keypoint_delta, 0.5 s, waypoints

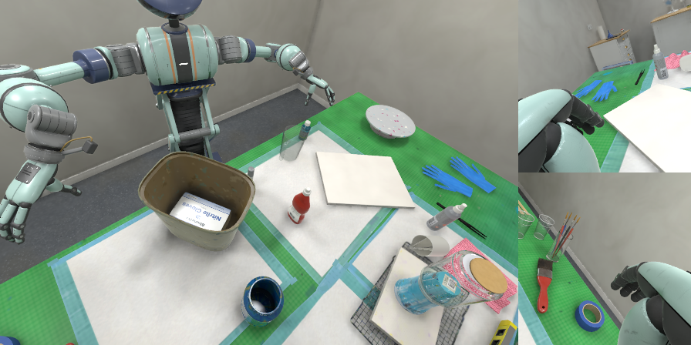R -429 541 261, -6 99 -15, -32 -16 -93, 96, tips 15 -25 115, 21 119 116, 4 120 117, -12 120 114. L 365 637 965, 20 93 -32, -94 28 22, 96, tips 15 12 123, 21 -106 124, 4 -106 125, -13 -107 122. Camera 1661, 9 78 62, 99 -11 0

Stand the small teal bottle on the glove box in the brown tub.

R500500500499499496502501504t500500500i500500500m500500500r500500500 L491579499469494515471521501t500499501i500501501m500502500r500502500
